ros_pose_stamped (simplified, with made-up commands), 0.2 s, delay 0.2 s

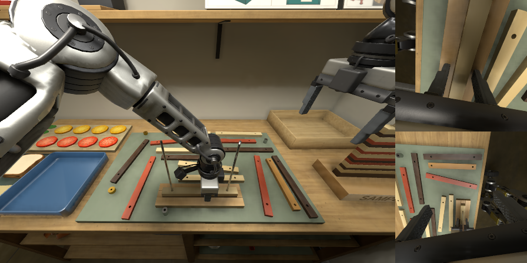R 380 -300 335, 0 0 -100, -96 -27 0, 110. L 362 -32 58, 1 0 -100, 100 -1 1, 40. Base. Head 0 38. Camera 127 0 502, 79 0 -61, 0 -100 0
right_pose: {position: {x: 0.3803, y: -0.2998, z: 0.3347}, orientation: {x: -0.798, y: 0.603, z: 0.001, w: 0.001}}
right_gripper: {position: 0.1100}
left_pose: {position: {x: 0.3616, y: -0.0324, z: 0.0576}, orientation: {x: 0.709, y: 0.705, z: 0.002, w: 0.002}}
left_gripper: {position: 0.0401}
base: {forward: 0.0000, left: 0.0000, turn_left: 0.000}
head: {pan: 0.001, tilt: 0.658}

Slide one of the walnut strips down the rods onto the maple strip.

right_pose: {position: {x: 0.3823, y: -0.3064, z: 0.3088}, orientation: {x: -0.740, y: 0.673, z: 0.000, w: 0.001}}
right_gripper: {position: 0.0421}
left_pose: {position: {x: 0.3744, y: -0.0322, z: 0.0942}, orientation: {x: 0.709, y: 0.705, z: 0.002, w: 0.002}}
base: {forward: -0.0002, left: 0.0000, turn_left: 0.000}
